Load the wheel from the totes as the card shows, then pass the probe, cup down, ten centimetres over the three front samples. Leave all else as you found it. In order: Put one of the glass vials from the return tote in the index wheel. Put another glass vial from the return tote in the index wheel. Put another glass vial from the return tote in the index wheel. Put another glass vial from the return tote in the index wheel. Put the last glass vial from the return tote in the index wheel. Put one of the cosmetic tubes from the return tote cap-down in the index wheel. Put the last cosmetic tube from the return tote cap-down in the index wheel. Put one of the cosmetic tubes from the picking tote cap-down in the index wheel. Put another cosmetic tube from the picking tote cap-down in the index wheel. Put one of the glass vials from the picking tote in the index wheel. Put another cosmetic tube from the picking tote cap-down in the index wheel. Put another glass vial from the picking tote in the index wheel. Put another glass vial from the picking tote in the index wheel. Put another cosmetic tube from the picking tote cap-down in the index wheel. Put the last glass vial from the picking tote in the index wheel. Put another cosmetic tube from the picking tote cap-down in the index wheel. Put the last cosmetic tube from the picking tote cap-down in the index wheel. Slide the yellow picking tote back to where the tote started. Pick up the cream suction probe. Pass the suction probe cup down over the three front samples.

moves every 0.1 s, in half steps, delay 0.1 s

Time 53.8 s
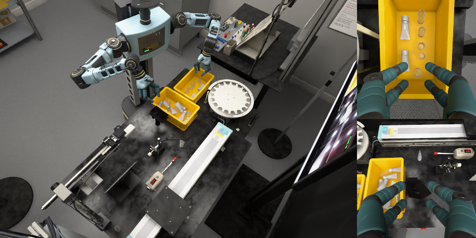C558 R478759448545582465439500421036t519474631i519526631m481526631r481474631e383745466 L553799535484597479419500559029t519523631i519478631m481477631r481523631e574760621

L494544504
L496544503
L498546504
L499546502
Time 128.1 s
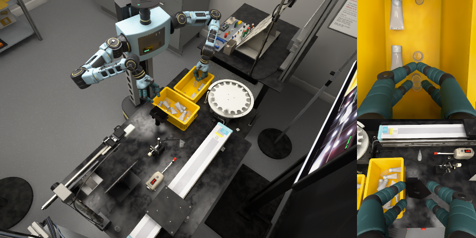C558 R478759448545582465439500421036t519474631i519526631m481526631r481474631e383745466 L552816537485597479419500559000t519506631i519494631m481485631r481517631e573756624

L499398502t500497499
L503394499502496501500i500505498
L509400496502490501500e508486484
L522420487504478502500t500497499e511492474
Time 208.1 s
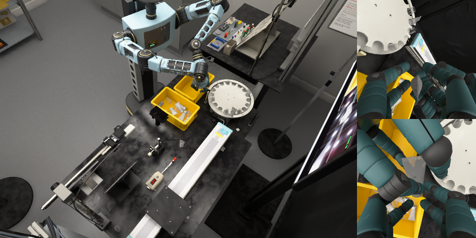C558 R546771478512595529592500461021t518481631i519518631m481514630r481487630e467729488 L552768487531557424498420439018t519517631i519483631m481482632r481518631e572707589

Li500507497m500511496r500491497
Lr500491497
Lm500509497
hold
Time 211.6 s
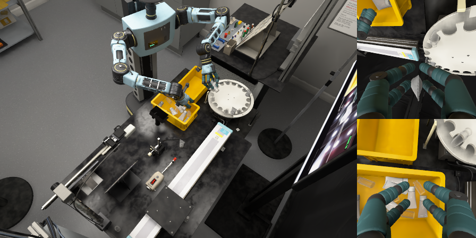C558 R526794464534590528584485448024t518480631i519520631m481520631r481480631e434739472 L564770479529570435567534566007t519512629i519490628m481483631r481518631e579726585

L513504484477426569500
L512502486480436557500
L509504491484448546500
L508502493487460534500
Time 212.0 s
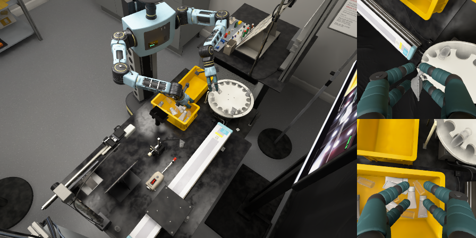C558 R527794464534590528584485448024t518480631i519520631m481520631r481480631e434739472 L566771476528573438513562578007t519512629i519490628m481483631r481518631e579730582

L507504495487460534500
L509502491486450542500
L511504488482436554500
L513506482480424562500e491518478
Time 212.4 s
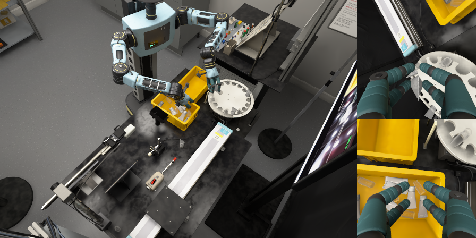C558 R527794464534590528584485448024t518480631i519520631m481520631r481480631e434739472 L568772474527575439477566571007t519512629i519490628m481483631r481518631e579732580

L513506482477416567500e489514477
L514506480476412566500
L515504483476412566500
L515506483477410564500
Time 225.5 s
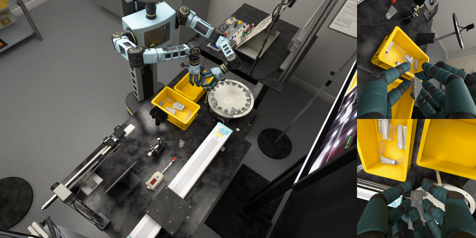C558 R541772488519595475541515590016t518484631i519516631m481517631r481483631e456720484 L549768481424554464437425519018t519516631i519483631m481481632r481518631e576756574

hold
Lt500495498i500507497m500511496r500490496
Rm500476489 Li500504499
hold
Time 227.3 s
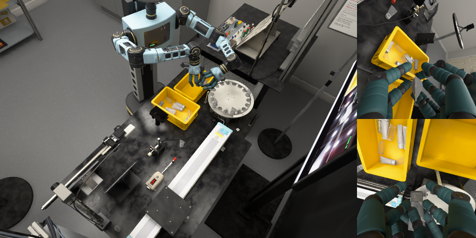C558 R541772488519595476541515590032t518476631i519524631m481518629r481482629e456720484 L549768481424554464437425519015t519516631i519484631m481483632r481518632e576756574

Rm500497500r500503500 Lr500492497
Rm500498500r500502500 Lr500491497
R494486504500502500500m500498500r500501500 L506494501501498498500
R489466508501504498500m500499500r500500501e495482506 L522484500502496496500m500506498r500491497
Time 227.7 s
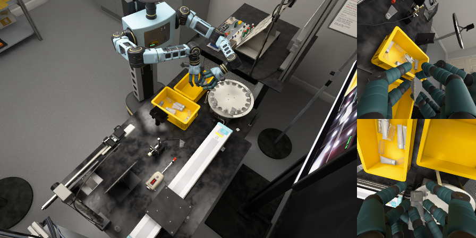C558 R541772488519595476541515590032t518476631i519524631m481519630r481482630e456720484 L549768481424554464437425519015t519516631i519484631m481482632r481517632e576756574

R484454510506514496500m500500501r500499501 L542480505503488490500m500507498
R481458506510530494500m500503501r500496501 L562486520505476480500m500507497
R481478497518552491500t500502500i500496499m500499500r500501500 L581496539508462466500m500508497r500491497
R481504488527574487500i500498500m500503501r500497501 L602508556512446454500
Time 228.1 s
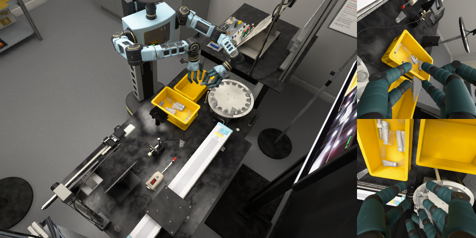C558 R539765489518596477551511585032t518476631i519524631m481520631r481480630e454717484 L557766482432561458430430511015t519516631i519484631m481482632r481517632e577754576

R479524478532592485500e482516482 L616516567514436446500m500509497e545466606
R478534473535602484500e476516481 L623520571515432443500r500490496
R477536470534604486500 L623520571516430441500
R478536473533598488500m500501500 L623520571516430441500m500510497
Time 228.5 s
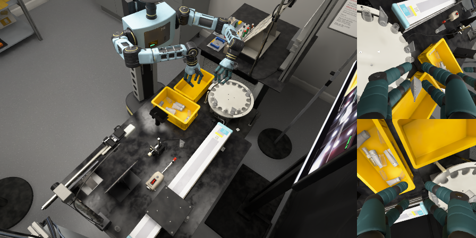C558 R536769485517598486588491546028t518478631i519522631m481522631r481478631e451719482 L579769493474580446414456476015t519516631i519484631m481482631r481517631e585749594

R482530478529584492500 L621522567516432441500
R486520484521562495500 L613524564514434445500
R488516487517552497500 L596534553513444453500m500511496
R487518487519554498500e492508494 L573546541512458463500r500490496
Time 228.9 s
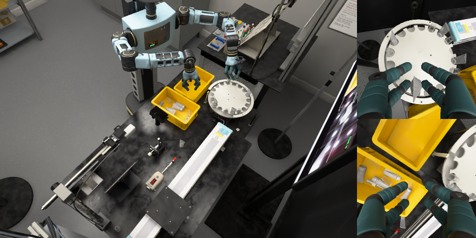C558 R533774482517598494599483498028t518478631i519522631m481522631r481478631e448722479 L601774505524585453422488439015t519516631i519484631m481482631r481517631e587745605

R484524483523570498500e488510492 L547558526508472475500m500512496
R480530477530588499500e485512490 L524562514505484487500r500489496
R479530474530592502500 L506552505m500512496
R480528477528582503500 L499530502
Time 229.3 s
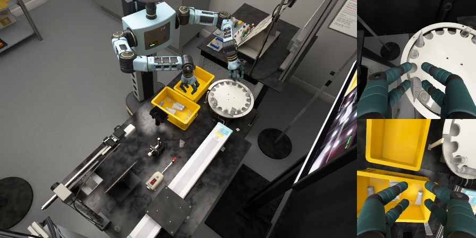C558 R531779478516599501587486453028t518478631i519522631m481522631r481478631e445724477 L610784509542582461432501427015t519516631i519484631m481482631r481517631e587747607

R484522483521566504500 Lm500513496
R486518488516552504500
R488518489517552506500 Lr500488496
R486522484521566506500e496510496 Lm500514496
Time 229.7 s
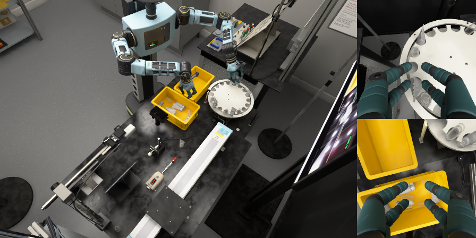C558 R528783475516598508562497422028t518478631i519522631m481522631r481478631e443727476 L610786510543582462432501426015t519516631i519484631m481483631r481517631e587748607

R482530478526584511500e496512496
R478534473530598515500e494516495 Lm500514495
R478536473533604519500e496518496 Lr500487496
R479536471534604522500e500520496
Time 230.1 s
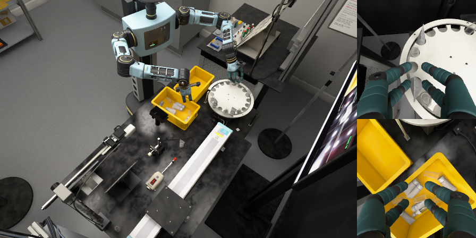C558 R525788472515598517515514402028t518478631i519522631m481522631r481478631e442729475 L610786510543582462432501426015t519516631i519484631m481483632r481517631e587748607

R481532475530594520500e497518496 Lm500514495
R483526480523574516500e497516496 Lr500486495
R488518489515550510500e497512496 Lm500514494
Lr500485495
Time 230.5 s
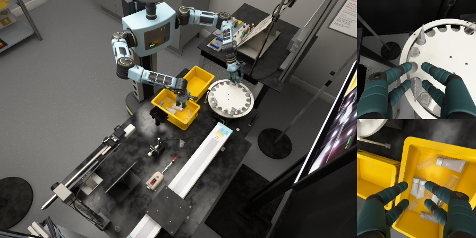C558 R522794467515595526459530414028t518478631i519522631m481522631r481478631e441732474 L610786509543582462432501426015t519516631i519484631m481483632r481517632e587749607

R496500500
R497498501 Lm500514494
R497498501500500500500 Lr500484494
Lm500515494
hold
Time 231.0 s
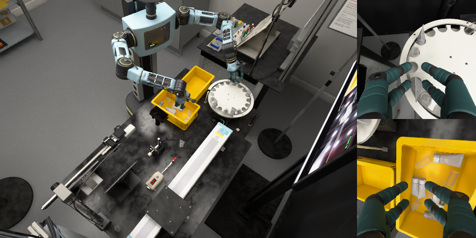C558 R522794467516595527455531416028t518478631i519522631m481522631r481478631e440732474 L610786509543582462432501426015t519516631i519484631m481484631r481517632e587748607

hold
Lr500483493
L498498499
hold
Lr500483493
Lr500482493
hold
R497502501498500499500 L499498502501500498500m500516494
R496512503494504490500 L497504501503500495500
R494528504489506481500 L498510499504500493500r500481492
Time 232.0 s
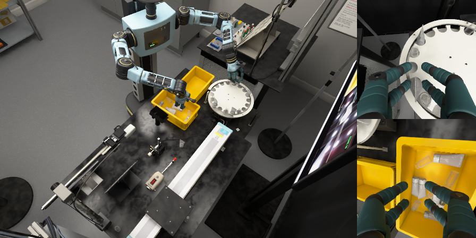C558 R522795467516595526455531416028t518478631i519522631m481522631r481478631e439732474 L610786509543582462432502426015t519516631i519484631m481484631r481517632e587748606

R494554504490506479500 L496522498504500493500
R494576504493504483500 L497530501e499506493
R496592503 L497534501e499508497
R497594501 L499534502m500517494r500481492e499508497
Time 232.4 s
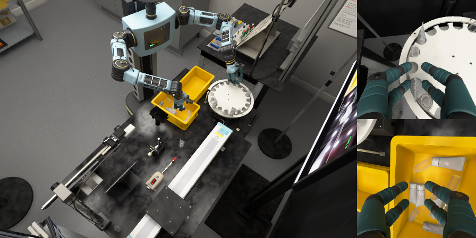C558 R522805467527594520456531416028t518478631i519522631m481522631r481478631e434737472 L610790509546581464432505427015t519516631i519484631m481483631r481517631e587749606

R497580501 L499522502e499508497
R497562501 Le500502500
R497536501 Lm500518493r500481492
hold
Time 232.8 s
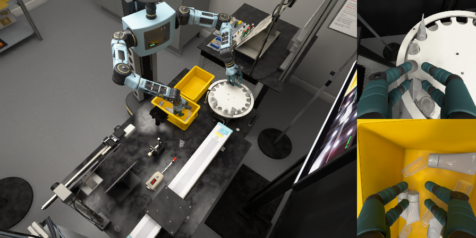C558 R522818467528594520456531416028t518478631i519522631m481522631r481478631e435742472 L610794509546581463432505426015t519516631i519484631m481483632r481516631e587750606

Rr500499500
Rt500504500i500495500m500496500r500501500 L499504502t500506500i500494500m500513493r500487494
Rr500501500 Lt500507500i500492500m500510494r500490494
Rt500504500i500495500r500501500 Li500493500m500509494r500491495
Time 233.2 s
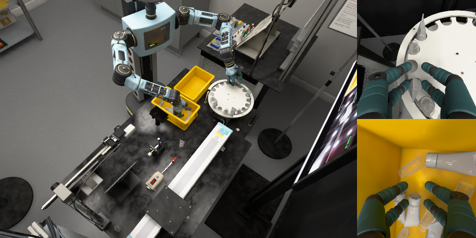C558 R522819467528594520456531416025t518480631i519520631m481519630r481478631e436742472 L610794509546581463432505426020t519518631i519482631m481482631r481516630e587750606

Ri500498500m500499501 Lt500503500m500509495r500493496
Rt500502499i500496498m500497499r500505499 Lm500508496r500494497
Rt500504498i500493497m500494498r500508498 Lm500507497r500495498
Rt500503499 Lm500506498r500496499
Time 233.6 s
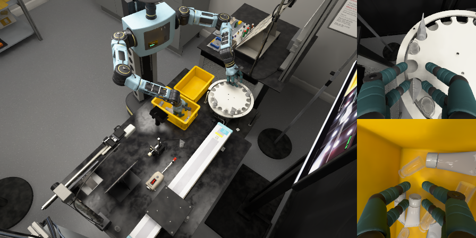C558 R522819467528594520456531416018t518483631i519517631m481517631r481479631e435743472 L610794509546581463432505426030t519523631i519477631m481482629r481516629e587750606

Rt500503499m500495498r500508498 Lm500505498r500497499
R497502501i500497499m500495498r500508498 Lm500504499r500498500
Lm500503499r500499500
Lm500502500r500501501
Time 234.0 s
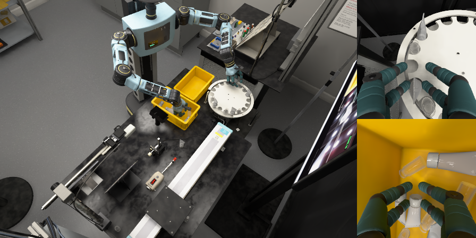C558 R522819467528594520456531416008t518486629i519511628m481514629r481480630e436743472 L610794509546581463432505426030t519523631i519477631m481482629r481517629e587750606

Lr500502501
Lm500501500r500503501
Lm500501500r500504502
Lm500500501r500505502
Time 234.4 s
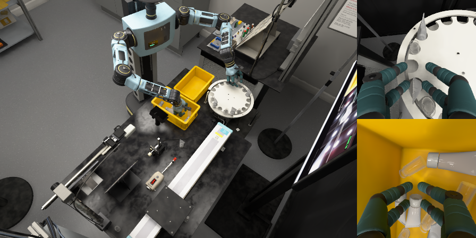C558 R522819467528594520456531416007t518486629i519510628m481514629r481481630e436743472 L611794509546581463432505426030t519523631i519477631m481481630r481517629e587750606

Lm500499501r500506503
Lm500499501r500508503
Lm500499501r500509503
Lm500498500r500510502
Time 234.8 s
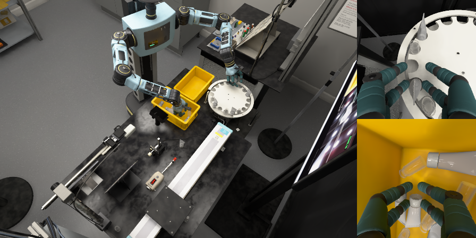C558 R522819467528594520456531416007t518486629i519510628m481514629r481481630e436743472 L610794509546581463432505427030t519523631i519477631m481479631r481518630e587750606

Lm500498500r500511502
Lm500498500r500511502
Lr500511502
hold
Lr500510502
Lr500510502
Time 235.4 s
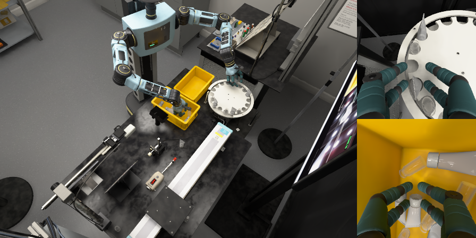C558 R522819467528594520456531416007t518486629i519510628m481514629r481481630e436743472 L610794509546581463432505427030t519523631i519477631m481477631r481522630e587750606

hold
hold
Lr500510503
hold
hold
hold
hold
hold
hold
hold
Lr500508501
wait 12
Lr500507501
hold
hold
Lr500507502
hold
hold
hold
hold
hold
hold
hold
hold
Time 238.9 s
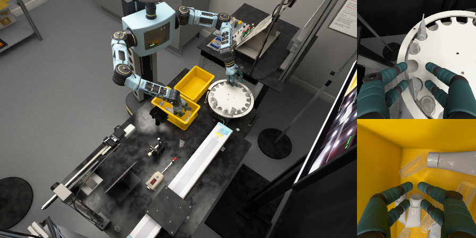C558 R522819467528594520456531416007t518486629i519510628m481514629r481481630e436743472 L610793509546581463432505427030t519523631i519477631m481477631r481524631e587750606

hold
Lr500506502
hold
hold
hold
hold
hold
hold
hold
Lr500507501
hold
hold
hold
Lr500506501
hold
hold
hold
hold
hold
hold
hold
Lr500506502
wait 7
R498482499 L498482499
R498458499e497474501 L498458499
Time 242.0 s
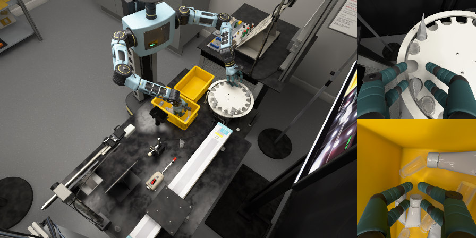C558 R522819467528594520456531416007t518486629i519510628m481514629r481481630e436743472 L610793509546581463432505427030t519523631i519477631m481477631r481523631e587750606

R498426499t500499500i500501500m500497499r500506498 L498424499r500503501
R496410503t500502500i500498500m500497500r500505499 L496406503r500497499
R497412505t500503500i500497500m500497500r500504500 L496408503r500495498
R498428504t500497501i500504502m500504502r500496502 L496424503
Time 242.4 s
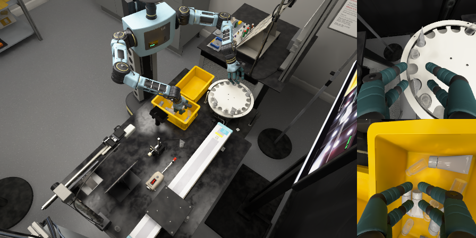C558 R522807467528594520456531416006t518487629i519509628m481510628r481488628e433736472 L610781509546581463432505427030t519523631i519477631m481477631r481527632e587745605

R499458502t500500501i500499501m500499501r500501501 L500454500r500497499
Rt500497502i500507503m500506503r500496503
Rr500498502
hold
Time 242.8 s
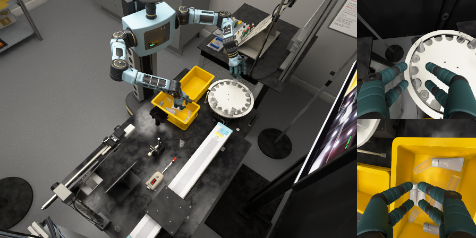C558 R522800467528594520456531416008t518486630i519510629m481511630r481487630e433734472 L610774509546581464432505427030t519523631i519477631m481477631r481524631e587744604

hold
Rt500494500i500506500m500506500r500494500
Rt500493500i500507500m500508500r500492500
hold
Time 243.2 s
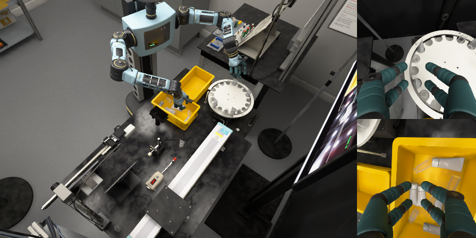C558 R522800467528594520456531416019t518482631i519517631m481517631r481483631e433734472 L611773509546581464432505427030t519523631i519477631m481477631r481523631e587744604

Ri500504500r500496500
hold
R497498501
R497496501
R497486501
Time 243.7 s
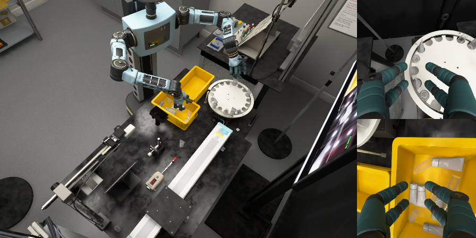C558 R522800467528594520456531416028t518478631i519522631m481523631r481478631e433734472 L611774509546581464432505427030t519523631i519477631m481477631r481523631e587744604

R497476501
R499468502
R499468502
R499476502
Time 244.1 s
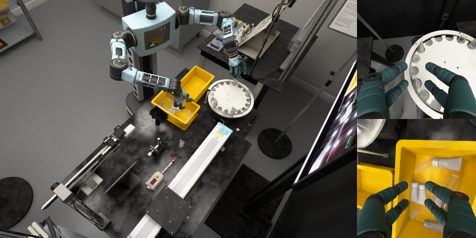C558 R522796467528594520456531416028t518478631i519522631m481523631r481478631e432733472 L611774509546581464432505427030t519523631i519477631m481477631r481523631e587744604

hold
hold
hold
R494500504493484501500
R487500504487466500500e501492503
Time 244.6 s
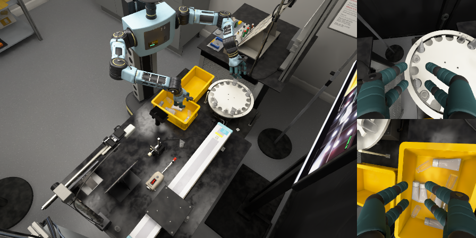C558 R522794467528594520456531416028t518478631i519522631m481523631r481478631e432732472 L611774509546581464432505427030t519523631i519477631m481477631r481523631e587744604

R479498510475438501500
R472498511467418499500
R469498513463404502500
R467500512463400502500e495490502
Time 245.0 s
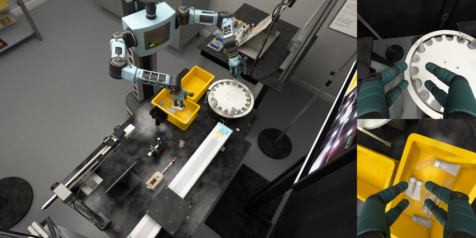C558 R519794468522596516484519403028t518478631i519522631m481523631r481478631e432730473 L611774509546581464432505427030t519523631i519477631m481477631r481523631e587744604

R469498513466404505500
R472498511472414506500
R478498509480434508500
R483500507486450506500
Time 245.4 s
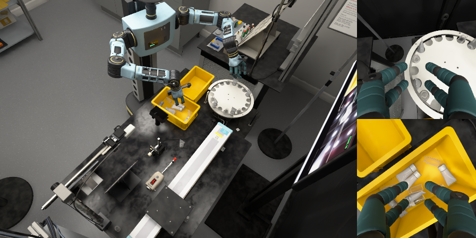C558 R514794470514599505541499409028t518478631i519522631m481523631r481478631e430728473 L611774509546581464432505427030t519523631i519477631m481477631r481523631e587744604

R483500507487450507500
R480500508485440508500
R474500512482422513500e501490503
R471500512481412515500e503488504
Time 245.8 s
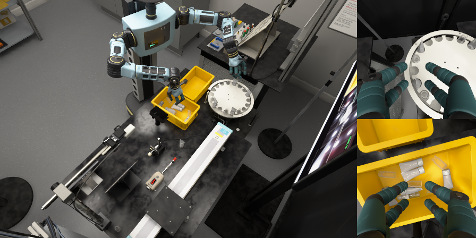C558 R510794471509600500569494428028t518478631i519522631m481523631r481478631e430728473 L611774509546581464432505427030t519523631i519477631m481477631r481523631e587744604

R474498512483418516500
R478500509487434513500
R483500507489448512500
R483500507492452512500
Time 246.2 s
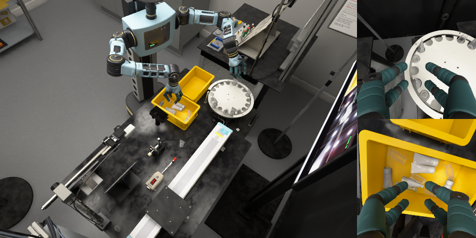C558 R506794473502600492595496469028t518478631i519522631m481523631r481478631e429727473 L611774509546581464432505427030t519523631i519477631m481477631r481523631e587744604

R480498508492440516500
R475498510491422522500e507490504
R470500512490406529500e509486504
R468502515490400533500
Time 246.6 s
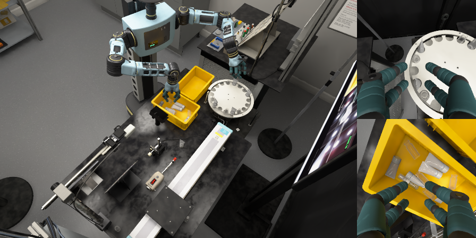C558 R503794474497599486600504505028t518478631i519522631m481523631r481478631e429726474 L611774509546581464432505427030t519523631i519477631m481477631r481523631e587744604

R469504513492404534500
R471512512493414532500
R478530509496434525500
R483550507497454519500
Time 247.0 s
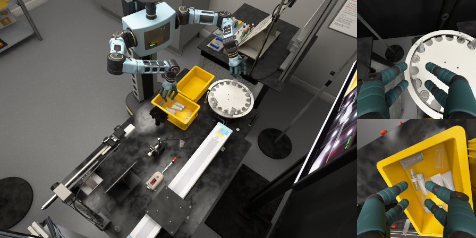C558 R497795475489597477578523558028t518478631i519522631m481523631r481478631e430724474 L611774509546581464432505427030t519523631i519477631m481477631r481523631e587744604

R491566504499476511500e520520496
R495572502
R497572501
R496570503
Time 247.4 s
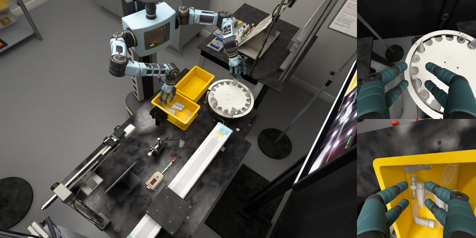C558 R496807476485595473562530572028t518478631i519522631m481523631r481478631e434729473 L611774509546581464432505427030t519523631i519477631m481477631r481523631e587744604

R496566503
R499558502499498497500t500505500i500495500m500494500r500506500
R499538502
Rt500505500i500495500m500494500
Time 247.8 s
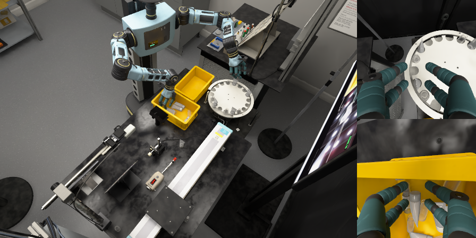C558 R495818476485595473562530573024t518480631i519521631m481520631r481480631e436734473 L611774509546581464432505427030t519523631i519477631m481477631r481523631e587744604

R497504501t500502499i500498499m500497499r500503499
Rt500504498i500494498m500493497r500507497
Rt500506498i500491497m500490496r500511496
hold
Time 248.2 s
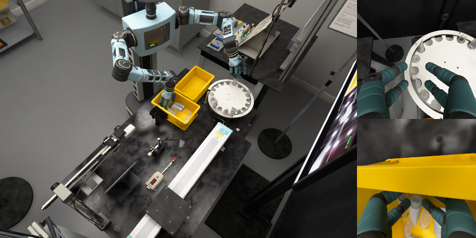C558 R495819476486595472562530573016t518484630i519516630m481517631r481482631e436735472 L611774509546581464432505427030t519523631i519477631m481477631r481523631e587744604

hold
hold
hold
R499480502
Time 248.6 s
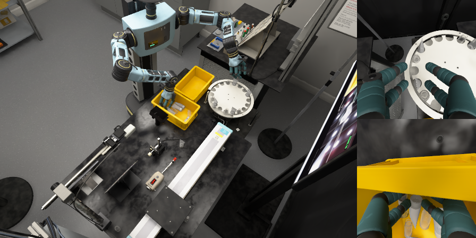C558 R495819476486595472562530573004t518489629i519509628m481516630r481483631e436735472 L611774509546581464432505427030t519523631i519477631m481477631r481523631e587744604

R499458502t500496502i500507503m500499501r500502500
R499430502e488464505
R497416501r500502501 L496498503
R497418501
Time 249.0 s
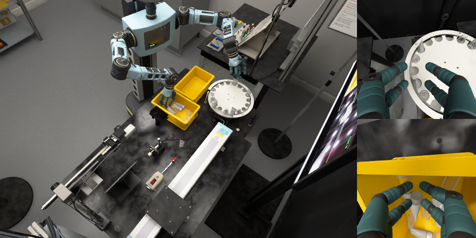C558 R496812476486595472562530573012t518486631i519514630m481516631r481484631e435732473 L611774509546581464432505427030t519523631i519477631m481477631r481523631e587744604

R497434501r500501500
R500460500r500499500
Rr500499500
R500494500
